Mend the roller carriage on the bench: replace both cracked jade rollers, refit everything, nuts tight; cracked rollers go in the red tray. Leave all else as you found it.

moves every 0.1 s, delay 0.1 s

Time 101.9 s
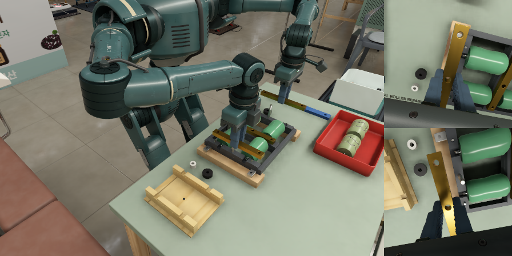C539 R532617387500600499566500575018e465556354 L575618438500600500434500425017e604558508

R500502514 L487502498
R500501508 L493502499
hold
L499499500
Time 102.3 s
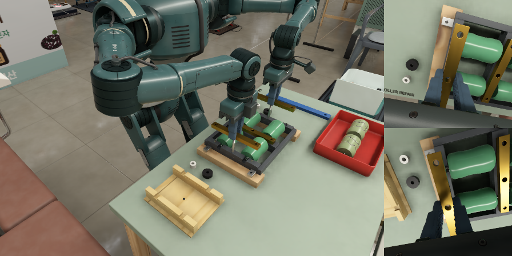C539 R532618394500600500566500575018e469556355 L568619438500600500434500424017e603558504

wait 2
R500500500 L500500500
R500501500 L500501500
R500502500 L501502499
R500503500 L501503499
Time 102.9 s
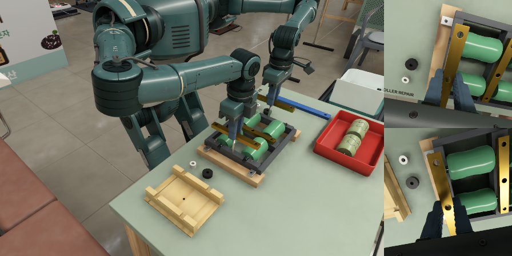C539 R532618394500600500566500575018e469556355 L568620438500600500434500424017e603558504

R500504500 L500504500
R500505501 L499504501
R500505501 L500504500
R500504500 L500504500
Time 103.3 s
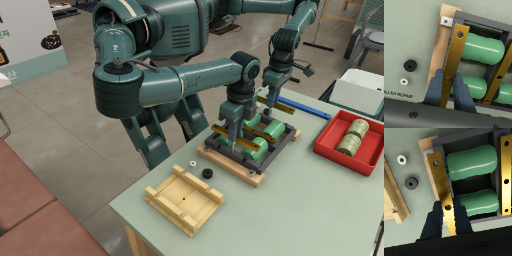C539 R532620394500600500566500575018e469557355 L568622437499600500434500425017e603559503

R500504500 L500504500
R500504500 L500504500
R500504500 L500504500
R500504500 L500505500
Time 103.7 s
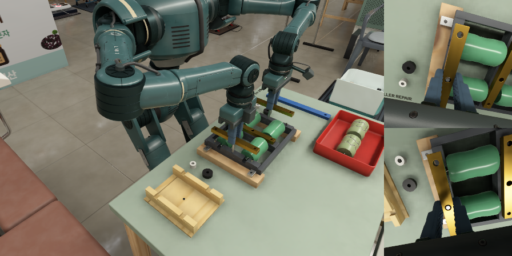C539 R532623394500600500566500575018e469558355 L568624437500600500434500425017e603560503

R500503500 L500504500
R500502500
L500500500
hold
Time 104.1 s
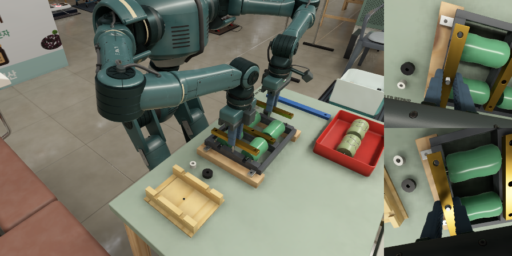C539 R532624394500600500566500575018e469559355 L568626437500600500434500425017e603561503

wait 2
R500500500
R500499500
R500500500
R499501500
hold
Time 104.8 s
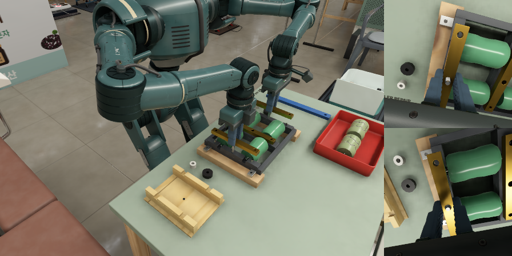C539 R532624394500600500566500575018e469559355 L568626437500600500434500425017e603561503

hold
R500501500
R501500500
hold
R501500501
R500500501
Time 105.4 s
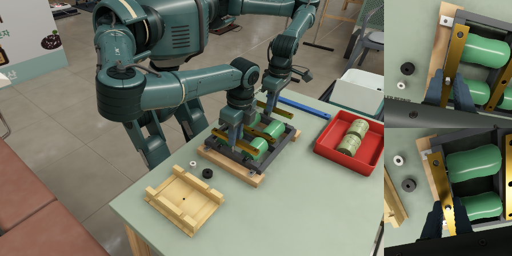C539 R532624394500600500566500575018e469559355 L568626437500600500434500425017e603561503

R499500502
R498500501
R498500499
R499499498
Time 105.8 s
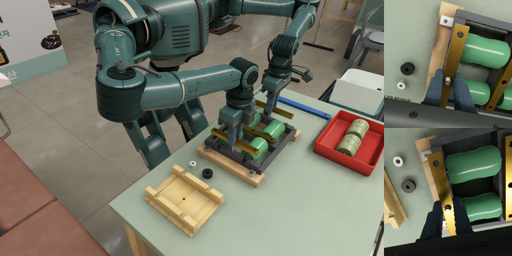C539 R531624395500600500566500575018e469559355 L568626437500600500434500425017e603561503

R500499498
R501499499
R502499499
R501499500
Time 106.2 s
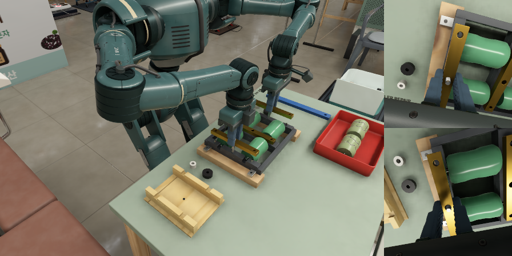C539 R532624394500600500566500575018e469559355 L568626437500600500434500425017e603561503

hold
hold
hold
R500500500
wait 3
R500504501 L500503500
R500508501 L500507500
